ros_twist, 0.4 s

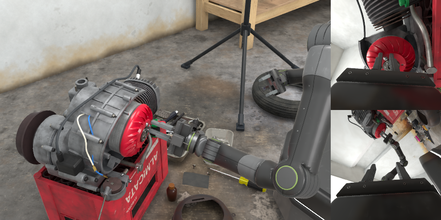R 456 -36 315, -21 95 23, -67 3 -74, 58. L 439 551 405, 85 49 19, -7 46 -88, 19. Camera -332 1043 1117, 67 -47 -58, -60 -80 -4

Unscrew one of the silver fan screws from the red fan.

right_twist: {linear: {x: 0.000, y: 0.001, z: 0.000}, angular: {x: 0.00, y: 0.00, z: 0.00}}
right_gripper: {position: 0.058}
left_twist: {linear: {x: 0.004, y: 0.002, z: 0.001}, angular: {x: 0.00, y: 0.00, z: 0.00}}
left_gripper: {position: 0.019}
